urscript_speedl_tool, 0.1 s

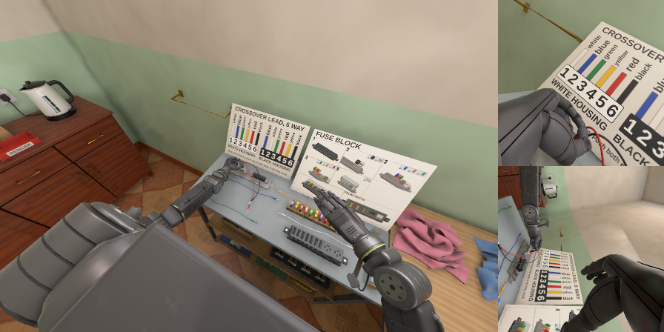R 233 456 212, 11 63 77, -70 -49 51, 81, tips 13 -10 103, 18 89 104, 3 90 105, -11 90 102, -24 88 86. L -34 630 549, 89 28 37, 38 0 -92, 0, tips 15 -34 90, 16 -44 92, 5 -36 60, -8 -34 53, -18 -33 48. Base. Head 29 50. Camera 700, 0 77 64, 100 0 0

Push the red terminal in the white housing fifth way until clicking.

speedl(in_tool([0.000, 0.000, 0.000, 0.00, 0.00, 0.00]), a=5) # right
rq_move(0) # right
set_thumb([0.000, 0.000, 0.000]) # right
set_index([0.000, 0.000, 0.000]) # right
set_middle([0.000, 0.000, 0.000]) # right
set_ring([0.000, 0.000, 0.000]) # right
set_little([0.000, 0.000, 0.000]) # right
speedl(in_tool([-0.021, -0.002, 0.002, 0.00, 0.00, 0.00]), a=5) # left
rq_move(255) # left
set_thumb([0.000, -0.003, -0.009]) # left
set_index([0.001, 0.003, -0.010]) # left
set_middle([-0.005, 0.000, -0.014]) # left
set_ring([0.000, 0.000, 0.000]) # left
set_little([0.000, 0.000, 0.000]) # left
set_base([0.000, 0.000, 0.00])
set_head([0.00, 0.00])
